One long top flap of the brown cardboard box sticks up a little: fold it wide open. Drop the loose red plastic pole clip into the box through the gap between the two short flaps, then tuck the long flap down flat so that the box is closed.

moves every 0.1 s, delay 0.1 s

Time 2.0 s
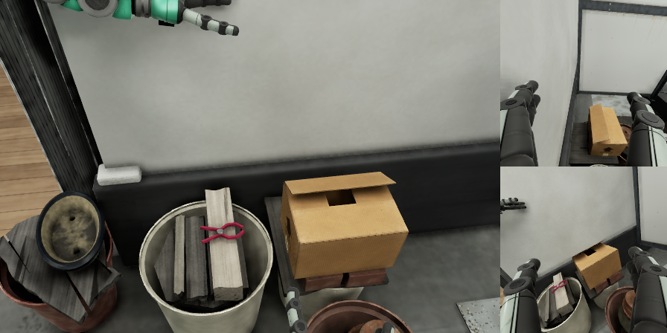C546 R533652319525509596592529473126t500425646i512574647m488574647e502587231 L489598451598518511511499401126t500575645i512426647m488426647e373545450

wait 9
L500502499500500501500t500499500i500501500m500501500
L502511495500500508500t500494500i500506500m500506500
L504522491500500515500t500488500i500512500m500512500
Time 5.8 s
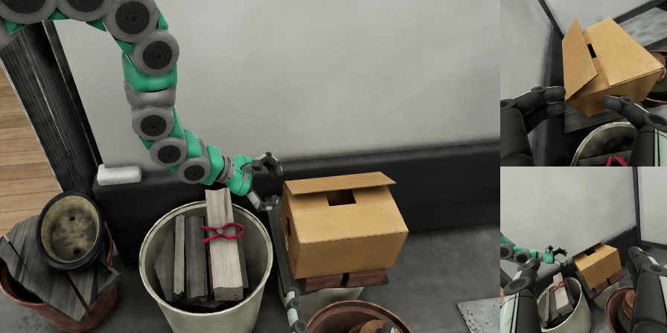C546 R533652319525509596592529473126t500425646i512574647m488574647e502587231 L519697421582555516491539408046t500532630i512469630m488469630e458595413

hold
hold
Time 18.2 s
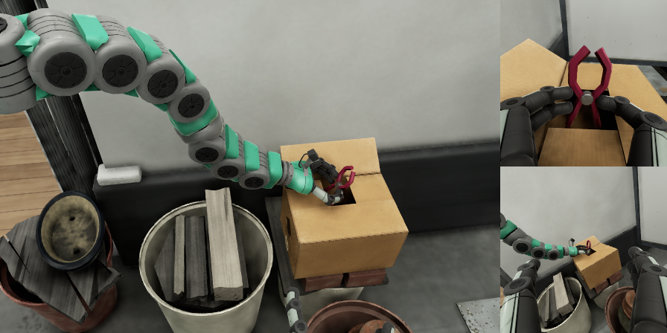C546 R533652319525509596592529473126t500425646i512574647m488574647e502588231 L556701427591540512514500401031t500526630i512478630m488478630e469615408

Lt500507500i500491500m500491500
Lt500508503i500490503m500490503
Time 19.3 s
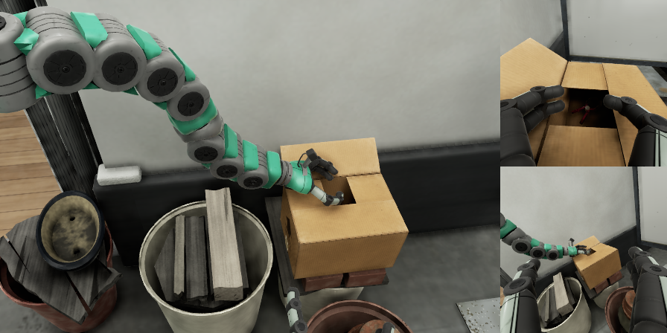C546 R533652319525509596592529474126t500425646i512574647m488574647e502588231 L554699427590541513516497401052t500535632i512466633m488467633e468612409

L460484505486491502500
L455489508487492503500
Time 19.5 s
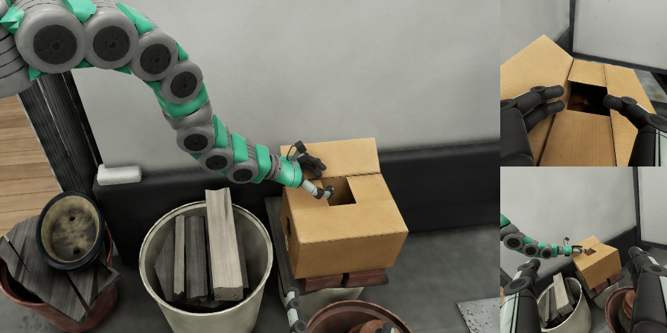C546 R533652319525509596592529474126t500425646i512574647m488574647e502588231 L547695428589544515522487403052t500535632i512466633m488467633e465605412

L451493510487493503500
L449496514488493502500
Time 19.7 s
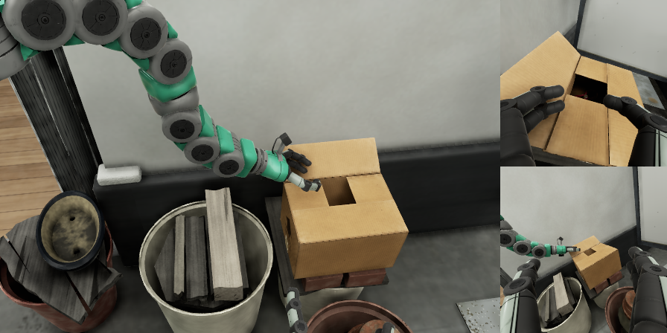C546 R533652319525509596592529474126t500425646i512574647m488574647e502588231 L537693429587547516529479407052t500535632i512466633m488467633e459599417

L452499516488493502500
L469505523490495501500
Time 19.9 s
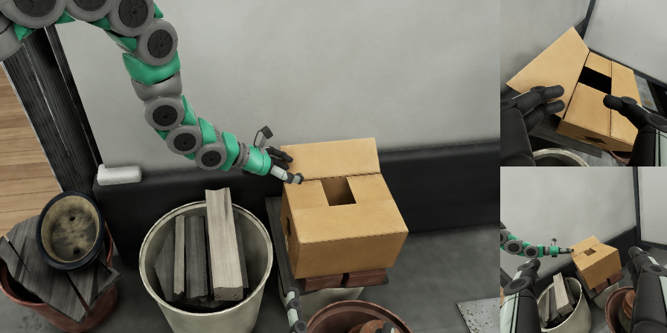C546 R533652319525509596592529474126t500425646i512574647m488574647e502588231 L526692433585549517534471411052t500535632i512466633m488467633e452595424

L488512531492496501500
L506514530495497501500
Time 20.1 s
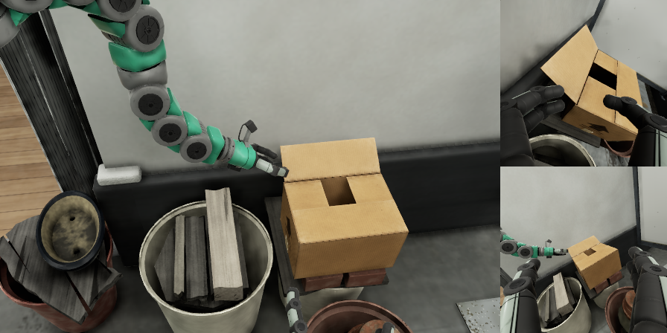C546 R533652319525509596592529474126t500425646i512574647m488574647e502588231 L519692437584551517538464415052t500535632i512466633m488467633e446595431

L520511522497498501500
L528506512
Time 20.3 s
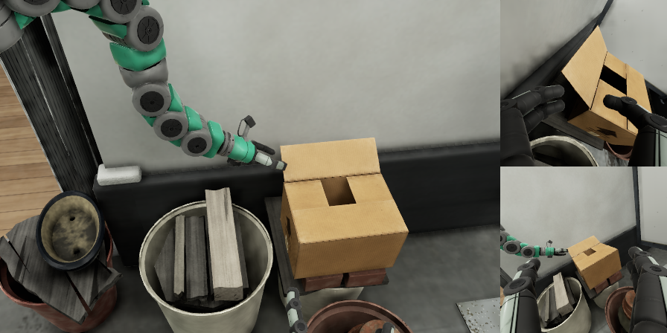C546 R533652319525509596592529473126t500425646i512574647m488574647e502588231 L521696445583553516541461418052t500535632i512466633m488467633e448598434

L530501504
L524490495
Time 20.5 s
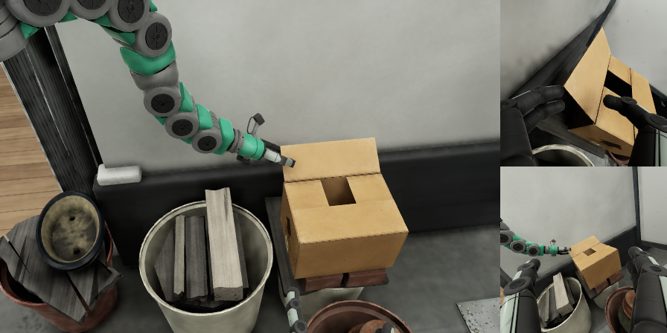C546 R533652319525509596592529473126t500425646i512574647m488574647e502588231 L526697447583553516541460418052t500535632i512466633m488467633e450599433

L516478485
L510474477
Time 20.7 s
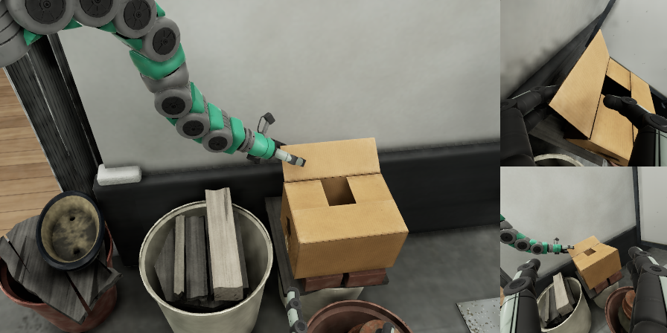C546 R533652319525509596592529473126t500425646i512574647m488574647e502588231 L531695447583553516541460418052t500535632i512466633m488467633e454598430

L507478472
L508484468
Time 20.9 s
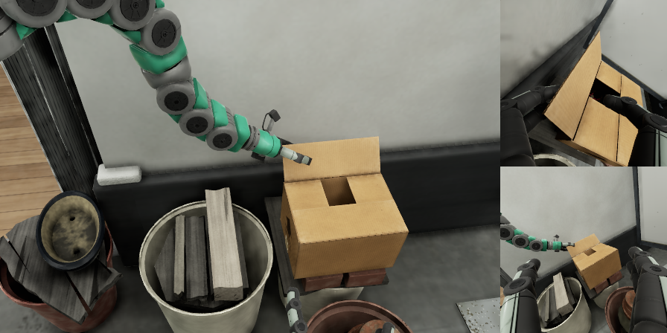C546 R533652319525509596592529474126t500425646i512574647m488574647e502588231 L533690442583553516542460418052t500535632i512466633m488467633e455592426

L508492464
L509502464501501501500
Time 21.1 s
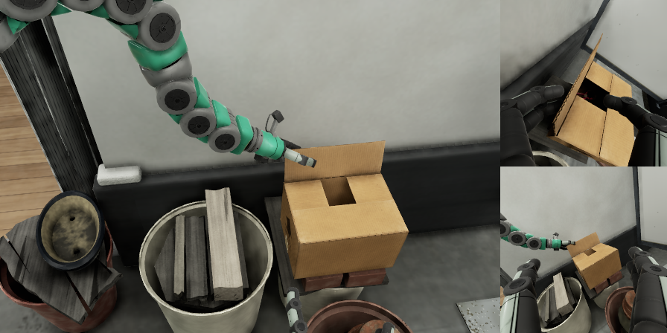C546 R533652319525509596592529474126t500425646i512574647m488574647e502588231 L535685435583553517542460418052t500535632i512466633m488466633e457588421

L511509467503503502500
L512515472507506504500
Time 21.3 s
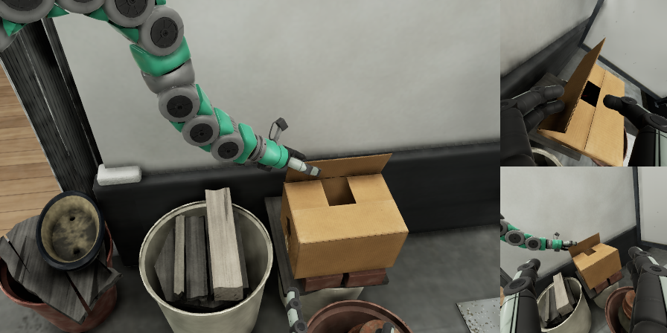C546 R533652319525509596592529474126t500425646i512574647m488574647e502588231 L537685427583554516541461418052t500535632i512466633m488466633e459588415

L511519477511508507500
L510522482512509508500
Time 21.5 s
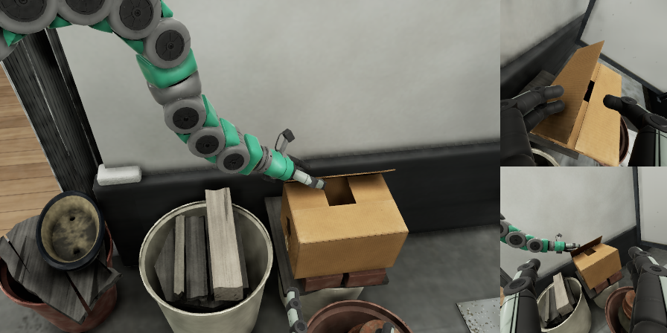C546 R533652319525509596592529473126t500425646i512574647m488574647e502588231 L540689420582555515539466414052t500535632i512466633m488466633e463590409

L509522487511508507500
L507518491507505504500
